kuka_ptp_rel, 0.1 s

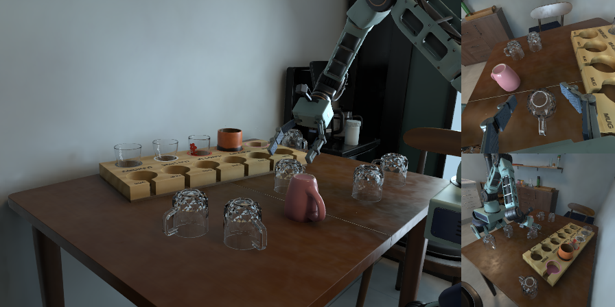R joints 2 41 -25 100 58 84 30, 491 35 105, -5 76 -65, 100 7 1, 106. Torso joints 241. Camera -81 898 373, 65 -71 -26, -73 -68 2

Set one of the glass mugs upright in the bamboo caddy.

PTP_REL {A1 -0.45, A2 1.38, A3 -0.52, A4 -0.23, A5 0.91, A6 -0.15, A7 -0.93}
SET_torso({t1 -1.5})
